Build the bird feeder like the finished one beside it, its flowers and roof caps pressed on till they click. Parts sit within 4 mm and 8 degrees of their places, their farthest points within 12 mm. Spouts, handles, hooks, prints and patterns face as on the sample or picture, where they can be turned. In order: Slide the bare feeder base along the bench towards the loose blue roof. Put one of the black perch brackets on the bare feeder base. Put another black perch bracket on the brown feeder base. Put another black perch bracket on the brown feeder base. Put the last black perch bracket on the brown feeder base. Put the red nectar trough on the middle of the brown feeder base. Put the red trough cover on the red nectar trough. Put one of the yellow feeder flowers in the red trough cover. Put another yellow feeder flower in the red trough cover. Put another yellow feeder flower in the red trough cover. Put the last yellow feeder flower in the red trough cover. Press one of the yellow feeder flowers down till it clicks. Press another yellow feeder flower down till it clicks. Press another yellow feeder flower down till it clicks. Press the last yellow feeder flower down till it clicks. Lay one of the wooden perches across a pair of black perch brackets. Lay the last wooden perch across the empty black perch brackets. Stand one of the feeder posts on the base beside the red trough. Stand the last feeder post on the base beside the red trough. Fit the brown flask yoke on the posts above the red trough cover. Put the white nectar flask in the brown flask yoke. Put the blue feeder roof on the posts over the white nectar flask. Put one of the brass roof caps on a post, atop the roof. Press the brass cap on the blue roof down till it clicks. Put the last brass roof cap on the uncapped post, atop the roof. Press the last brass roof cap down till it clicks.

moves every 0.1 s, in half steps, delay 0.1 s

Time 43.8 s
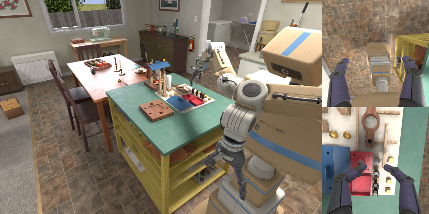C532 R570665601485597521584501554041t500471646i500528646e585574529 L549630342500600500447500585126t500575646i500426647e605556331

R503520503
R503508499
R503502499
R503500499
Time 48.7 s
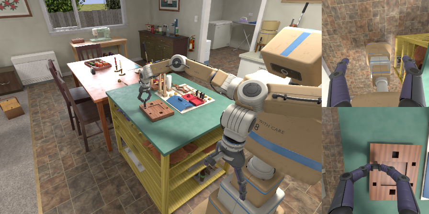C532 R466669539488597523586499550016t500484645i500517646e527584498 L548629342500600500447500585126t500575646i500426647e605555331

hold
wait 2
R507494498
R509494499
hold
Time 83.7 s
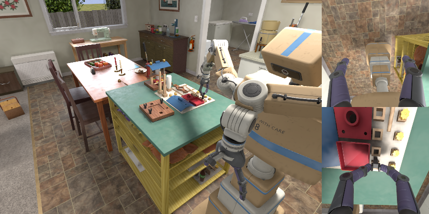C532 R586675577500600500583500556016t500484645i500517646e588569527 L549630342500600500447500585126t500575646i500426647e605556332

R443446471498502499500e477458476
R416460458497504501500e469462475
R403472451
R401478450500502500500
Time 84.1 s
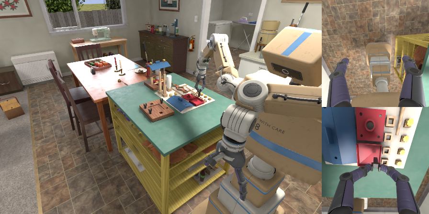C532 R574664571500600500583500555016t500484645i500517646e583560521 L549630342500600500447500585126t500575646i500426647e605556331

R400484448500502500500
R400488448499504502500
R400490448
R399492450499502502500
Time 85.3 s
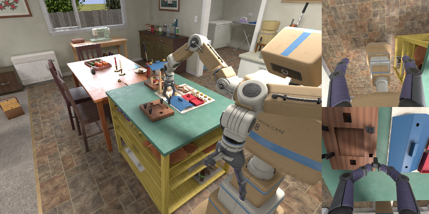C532 R512665541500600500586500551016t500484645i500517646e553561511 L548630342500600500447500585126t500575646i500426647e605556331

R499514497
R502506501
R503500499
hold
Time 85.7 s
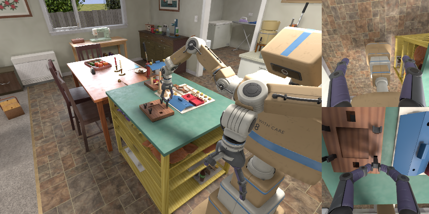C532 R509669540500600500586500551016t500484645i500517646e550564512 L549629342500600500447500585126t500575646i500426647e605556331

hold
hold
hold
hold
R504496500
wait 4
R502500501501500498500
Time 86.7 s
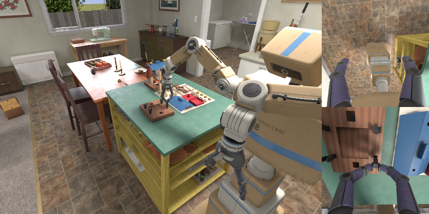C532 R509669540500600500586500551016t500484645i500517646e551564512 L548630342500600500447500585126t500575646i500426647e605556331

R502504501
R503508499
R504508500
R504508500
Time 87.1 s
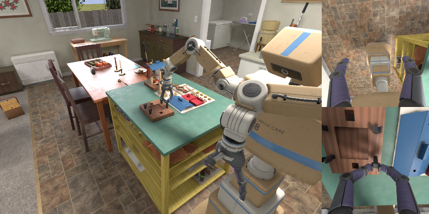C532 R509671540501600500586499551016t500484645i500517646e550565512 L548630342500600500447500585126t500575646i500426647e605556331

R504508500
R503508499
R503510499
R503510499
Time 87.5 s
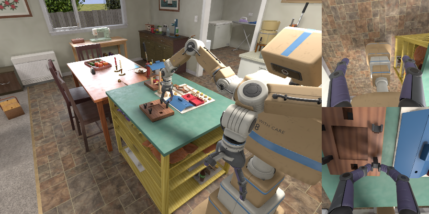C532 R509673540501600500586499551016t500484645i500517646e549566513 L549630342500600500447500585126t500575646i500426647e605556331

R504508500
R504508500
R503510499
R503510499
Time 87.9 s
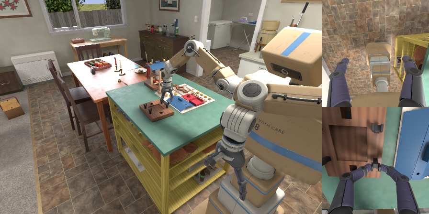C532 R509675540501600500586499551016t500484645i500517646e548568513 L549630342500600500447500585126t500575646i500426647e605556331

R503510499
R503508499
R504508500
R504510500
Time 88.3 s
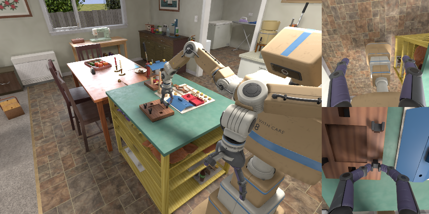C532 R509678540501600500586499551016t500484645i500517646e548570514 L548630342500600500447500585126t500575646i500426647e605556331

R504510500499500497500
R505514498
R505518498
R507520498
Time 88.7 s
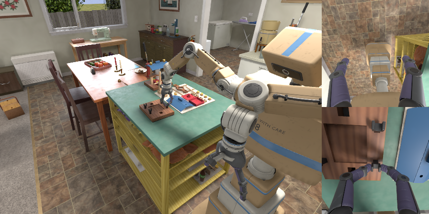C532 R509679540501600500586499551016t500485645i500517646e547571514 L549630342500600500447500585126t500575646i500426647e605556331

R504498500500500500500
hold
R502492501
hold
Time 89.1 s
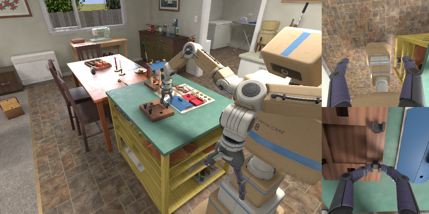C532 R509679540502600500586499551016t500484645i500517646e547571514 L548630343500600500447500585126t500575646i500426647e605556332

hold
hold
R505496498t500513495i500480492
Rt500500499i500499500
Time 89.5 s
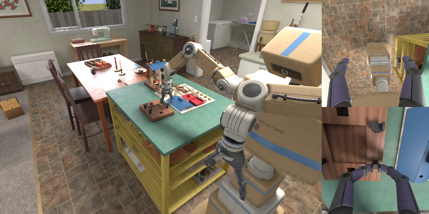C532 R509679540501600500586499551016t500484645i500517646e547571514 L548629342500600500447500585126t500575646i500426647e605556331

Rt500498500i500502500
R503496499t500497500i500504500
Rt500490500i500510500
R503492499t500476500i500524499
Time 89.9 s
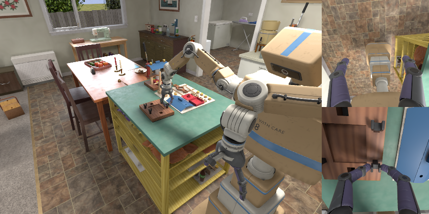C532 R509679540501600500586499551024t500480645i500520646e547570514 L549629342500600500447500585126t500575646i500426647e605556331

R503484499t500468501i500531500
R504472500t500468500i500536500
R513456505t500480500i500525500
R528446511t500487499
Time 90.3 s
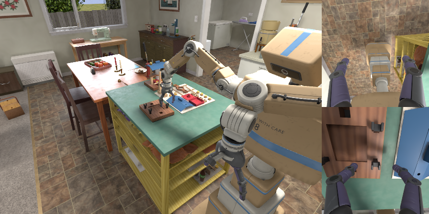C532 R510675540501600500586499551096t500444646i500556647e548568513 L548630342500600500447500585126t500575646i500426647e605556331

R560458524499498502500t500494500
R590476540
R604492547500498500500t500499500
R604498547
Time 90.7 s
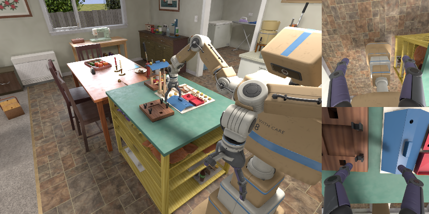C532 R523668546500600500586500551112t500435646i500564647e556561514 L549629342500600500447500585126t500575646i500426647e605556331

R605502546500498500500
R605504546500498500500
R605506546500498500500
R606510546
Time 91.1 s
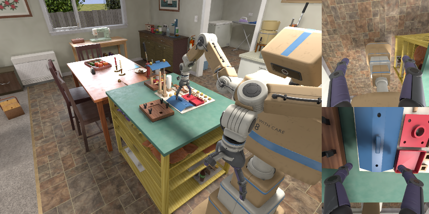C532 R545669556500600500585500553112t500436646i500564647e566559517 L549630342500600500447500585126t500575646i500426647e605556331

R606516546500498500500
R601522544
R584526538
R566530528503498499500
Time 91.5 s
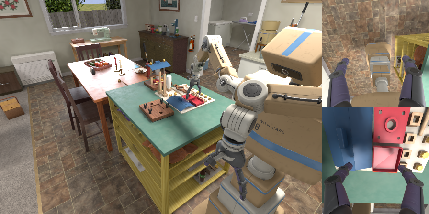C532 R566674566499600499584501554112t500435646i500564647e575562522 L549629342500600500447500585126t500575646i500426647e605556331

R541528516
R519524507
R507514503
R503506499500500500500
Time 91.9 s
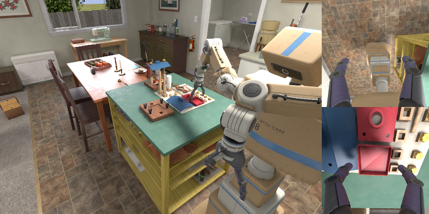C532 R573680569500600500584500554112t500435646i500564647e578568525 L549630342500600500447500585126t500575646i500426647e605556331

R503500499
hold
hold
R503498499
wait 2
R501512498t500506500i500495500
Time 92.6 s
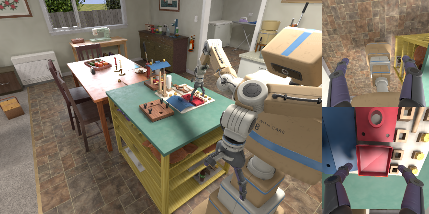C532 R573681569500600500584500554112t500435646i500564647e578569526 L549630342500600500447500585126t500575646i500426647e605556331

R499526497500502500500
R499530497i500495500
R501522498t500502500i500495500
R503512499i500495500
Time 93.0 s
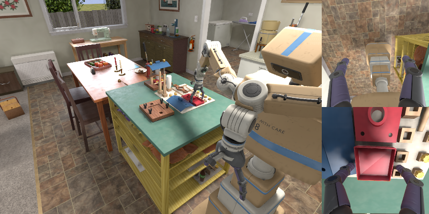C532 R572686569500600500584500554101t500441646i500559647e578572527 L549630342500600500447500585126t500575646i500426647e605556331

R503506499t500502500i500495500
Rt500503500i500495500
Rt500503500i500495500
Rt500503500i500495500
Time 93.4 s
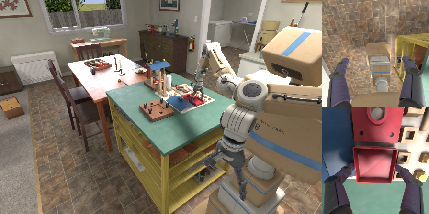C532 R572688569500600500584500554093t500444646i500553647e578574528 L549630342500600500447500585126t500575646i500426647e605556331

Rt500501500i500497500
Rt500504501i500492501
Rt500508501i500486500
R503494499t500509501i500486500
R503484499t500511500i500485499
R500470500t500512500i500485500
R487452501
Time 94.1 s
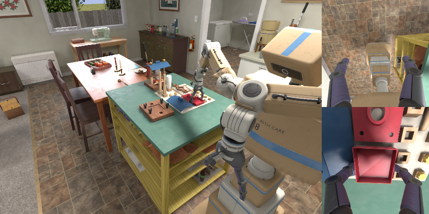C532 R572687569500600500584500554090t500445646i500550647e578573528 L549630342500600500447500585126t500575646i500426647e605556331

R469438503
R443432497500502500500
R425430490
R414434477e472466474
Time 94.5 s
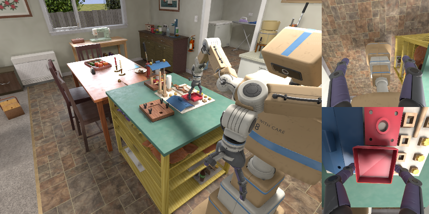C532 R565675569500600500585500553089t500446646i500551647e575566524 L549630342500600500447500585126t500575646i500426647e605556331

R413440470
R410446460
R410454456499502502500
R408460449
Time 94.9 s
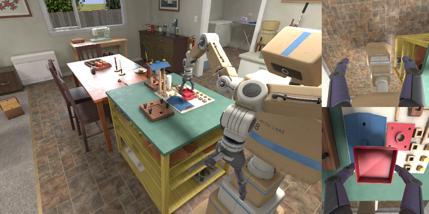C532 R546663563500600501585499553089t500446646i500551647e568558517 L549630342500600500447500585126t500575646i500426647e605556331

R409468447
R408474444
R410482445499502502500
R408492444
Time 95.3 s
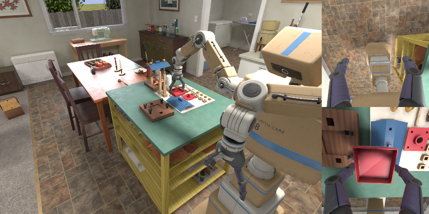C532 R526656552500600500585500552089t500446646i500551647e560555511 L548630342500600500447500585126t500575646i500426647e605556331

R406500444
R407514448
R410528456500502500500
R417550471
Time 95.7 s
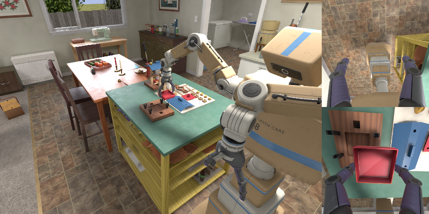C532 R506657541500600500586500551089t500446646i500551647e549558507 L548630342500600500447500585126t500575646i500426647e605556331

R430568487
R453570505
R474564516
R491546518499500504500
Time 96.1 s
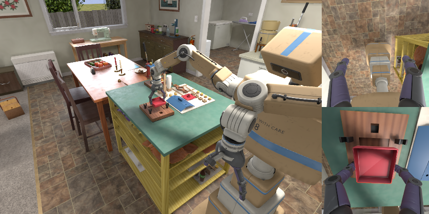C532 R490671537502600500586499551089t500446646i500551647e536573506 L548630342500600500447500585126t500575646i500426647e605555331

R497528512
R500512504
R504504501
hold
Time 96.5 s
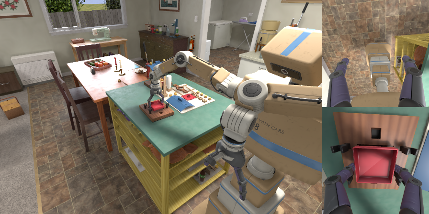C532 R489679540501600499586500550089t500446646i500551647e534581507 L549629342500600500447500585126t500575646i500426647e605555331

hold
hold
R503498497503500499500
R503500497
R503502497501500496500
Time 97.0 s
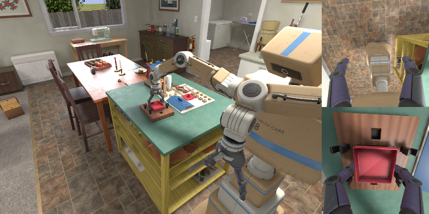C532 R488679540500600500586500550089t500446646i500551647e534581507 L549629342500600500447500585126t500575646i500426647e605556331

R505506498
R505508498
R504506500
R504506500
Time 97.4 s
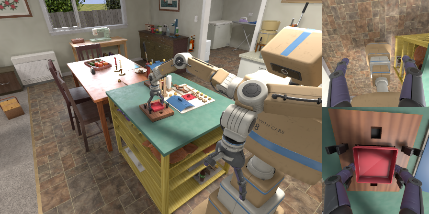C532 R488681540502600501586498550089t500446646i500551647e533583507 L548630342500600500447500585126t500575646i500426647e605556331

R504506500
R505508498
R505506498
R504494500
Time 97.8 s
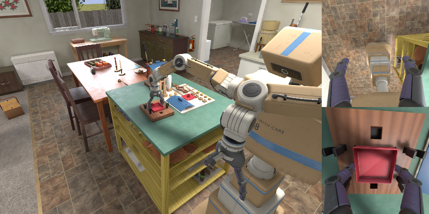C532 R488683540502600501586498550089t500446646i500551647e532585507 L548629342500600500447500585126t500575646i500426647e605555331

hold
hold
hold
hold
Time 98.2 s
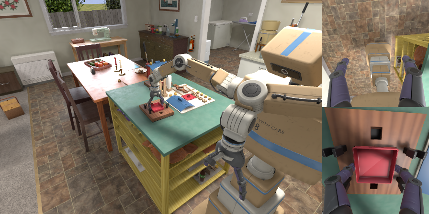C532 R488683540502600500586498550089t500446646i500551647e532585507 L548630342500600500447500585126t500575646i500426647e605556331

hold
R504496495t500508501i500487500
R503498497t500503500i500495500
R505496498t500499500i500501500
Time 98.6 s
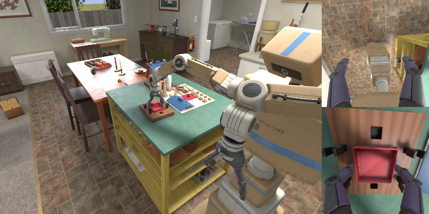C532 R488683540502600501586498550090t500445646i500551647e532585507 L548629342500600500447500585126t500575646i500426647e605556331

Rt500497500i500503500
R505494498t500496500i500505500
R504492500t500495500i500507500
R504482500t500497500
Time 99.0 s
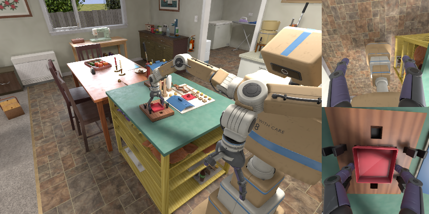C532 R488683540502600500586498550098t500441646i500555647e532585507 L548629342500600500447500585126t500575646i500426647e605556331

R505470498t500499500i500503500
R505464498
R503464499
R504476500
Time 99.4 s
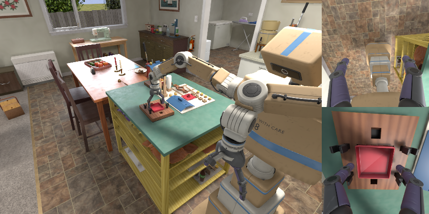C532 R488678540502600501586498550104t500440646i500559647e533581506 L549629342500600500447500585126t500575646i500426647e605556331

R505488498
hold
hold
R516486508501500503500t500508500i500494500
R533478520503500503500t500514500i500488500
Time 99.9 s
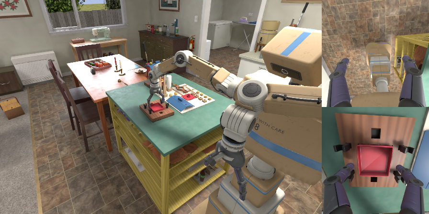C532 R488676540502600501586498550104t500440646i500559647e534580506 L548630342500600500447500585126t500575646i500426647e605556331

R551476533505500504500i500488500
R569480544507498503500i500488500
R580486553507498503500t500503500i500488500
R587488558507498505500t500503500i500488500
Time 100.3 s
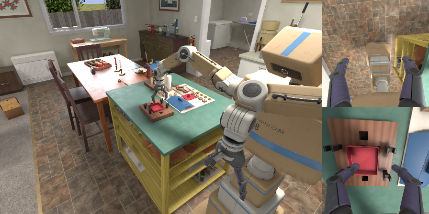C532 R497673546499600504586499551077t500453646i500547647e540573510 L549629342500600500447500585126t500575646i500426647e605555331

R589492559507500505500t500506500i500495500
R589492559507500505500t500508500i500495500
R589494559509498504500t500505500i500499500
R589496559509498504500i500492499
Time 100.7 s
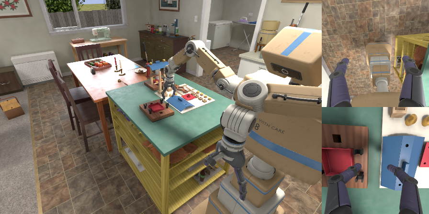C532 R515671559496600508586500551062t500459646i500537647e551567515 L549630342500600500447500585126t500575646i500426647e605556331

R587498558509498506500t500504500i500498500
R588500561507498505500i500496500
R588502561507500505500i500502500
R588506561509500506500i500501500
